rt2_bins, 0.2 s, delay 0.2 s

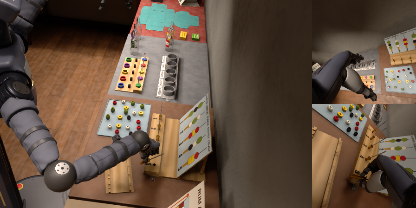R 531 -346 949, 7 -15 -99, 58 81 -8, 1, tips 15 35 124, 16 56 125, 6 45 63, -10 43 56, -22 41 51. L 491 54 1453, 0 0 -100, -100 0 0, 96, tips 15 12 123, 21 -106 124, 4 -106 125, -13 -107 122, -28 -104 102. Base. Camera 195 -1145 1977, 31 71 -64, 94 -33 9

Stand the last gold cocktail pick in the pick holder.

0 139 128 123 116 104 117 254 128 128 128 128 128 128 128 128 128 128 128 128 128 128 128 128 128 128 128 128 128 0 128 128 128 128 128 128 128 128 128 128 128 128 128 128 128 128 128 128
